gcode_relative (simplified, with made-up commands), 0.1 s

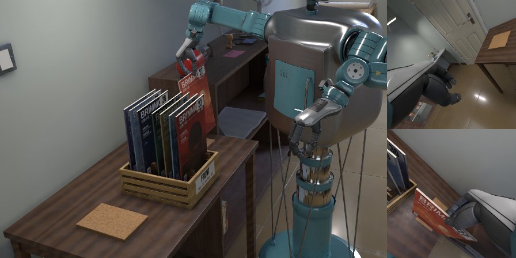R 342 -333 327, -18 27 -95, 50 -80 -32, 0, tips 15 41 124, 21 56 124, 4 56 123. L 437 382 313, 17 0 -99, -99 0 -17, 25, tips 15 -27 124, 22 -67 125, 4 -67 125. Base. Camera 1153 1123 842, -44 -80 -41, -86 51 -6

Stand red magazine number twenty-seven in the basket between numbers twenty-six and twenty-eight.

T1 G91 G1 X4.6 Y7.8 Z12.0 A-2.5 B-1.3 C0.2 S0.0
T2 G91 G1 X0.0 Y0.0 Z0.0 A0.0 B0.0 C0.0 S24.6
